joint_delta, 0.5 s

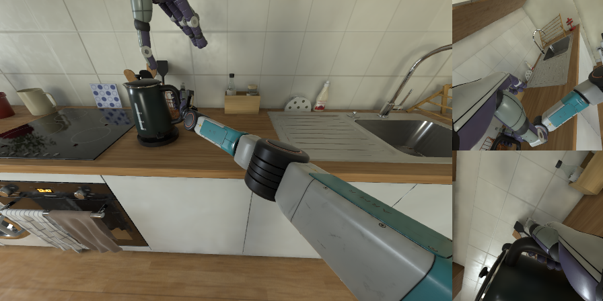R joints 81 -14 -76 30 -79 -14 -113, 766 263 1113, 28 93 23, 96 -27 -6, 0, tips 53 100 78, 21 40 84, 5 36 77, -12 32 70, -28 37 69. L joints 101 46 -48 105 95 -83 15, 493 108 1269, 17 -19 -97, -65 72 -26, 93, tips 15 10 122, 21 -103 119, 4 -105 123, -13 -106 119, -28 -102 98. Torso joints 360. Camera 146 4 1283, 81 3 -58, 4 -100 0

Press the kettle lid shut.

R497491467473432472606500t501500500i500499495m501501495r500500496l500500498 L501500500503500500502500t500500500m500501500
